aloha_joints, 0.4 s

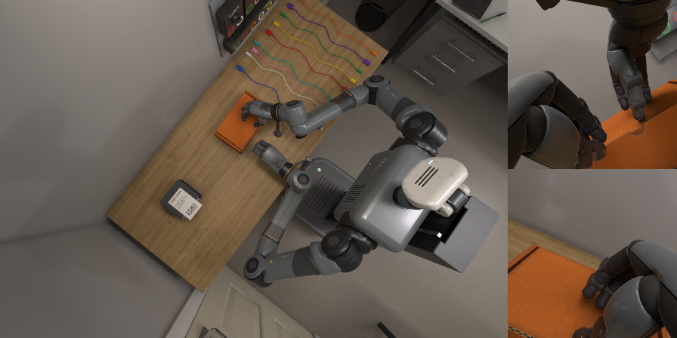R joints 33 35 -52 115 11 -66 76, 573 13 914, 15 36 -92, 99 2 17, 32, tips 15 21 124, 26 70 124, 6 70 125, -15 70 121. L joints 34 58 -84 130 -43 -79 108, 479 71 923, 67 -9 -73, -74 -1 -68, 0, tips 17 -41 123, 24 -53 124, 6 -50 124, -13 -51 121. Torso joints 638. Base. Camera 394 238 2068, 5 -7 -100, -81 -59 0
[0.598, 1.011, -1.465, 2.262, -0.744, -1.384, 1.888, 0.00, 0.017, -0.041, 0.123, 0.024, -0.053, 0.124, 0.006, -0.050, 0.124, -0.013, -0.051, 0.121, 0.568, 0.604, -0.902, 2.000, 0.196, -1.149, 1.329, 0.34, 0.015, 0.021, 0.124, 0.026, 0.070, 0.124, 0.006, 0.070, 0.125, -0.015, 0.070, 0.121, 0.638, 0.000, 0.000, 0.000]

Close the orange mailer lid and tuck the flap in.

[0.594, 1.024, -1.462, 2.270, -0.741, -1.381, 1.890, 0.00, 0.018, -0.043, 0.122, 0.024, -0.052, 0.124, 0.006, -0.050, 0.124, -0.013, -0.052, 0.121, 0.566, 0.601, -0.907, 1.992, 0.190, -1.143, 1.329, 0.33, 0.016, 0.022, 0.124, 0.026, 0.070, 0.125, 0.006, 0.070, 0.125, -0.015, 0.070, 0.121, 0.638, 0.000, 0.000, 0.000]
